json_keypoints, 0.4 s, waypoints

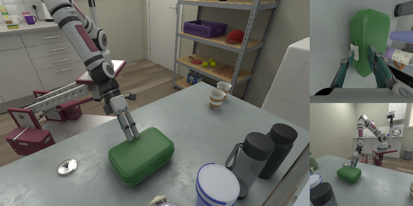R 643 -506 815, 47 -45 -76, 55 -53 65, 39. Camera 801 -930 1264, -12 81 -57, 99 14 -1
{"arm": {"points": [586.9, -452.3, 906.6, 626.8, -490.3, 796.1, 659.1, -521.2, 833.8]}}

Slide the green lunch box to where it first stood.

{"arm": {"points": [587.1, -451.9, 904.7, 622.0, -485.8, 789.3, 662.1, -523.8, 834.9]}}
